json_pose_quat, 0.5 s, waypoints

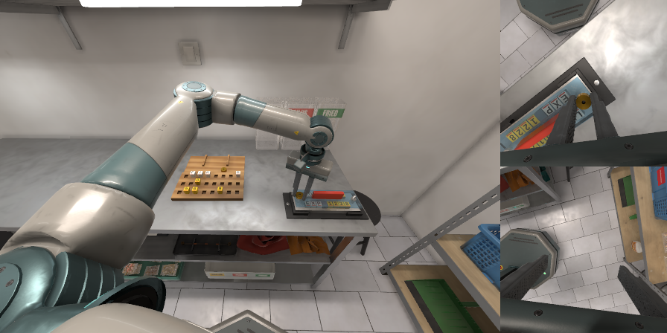R 338 -499 238, 0 0 -100, 0 -100 0, 128. L 568 28 69, -1 0 -100, 11 99 0, 25. Base. Head 24 41. Camera 131 32 551, 69 31 -66, 41 -91 0
{"right": {"position": [0.338, -0.499, 0.238], "rotation": [0.001, -1.000, 0.000, 0.001], "gripper": 0.128}, "left": {"position": [0.568, 0.028, 0.069], "rotation": [0.004, -0.054, -0.999, 0.001], "gripper": 0.025}, "base": [0.000, 0.000, 0.000], "head": [0.420, 0.713]}

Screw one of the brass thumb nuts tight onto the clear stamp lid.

{"right": {"position": [0.338, -0.500, 0.237], "rotation": [0.001, -1.000, 0.000, 0.000]}, "left": {"position": [0.568, 0.027, 0.069], "rotation": [-0.001, -0.524, -0.852, 0.004], "gripper": 0.036}, "head": [0.417, 0.713]}
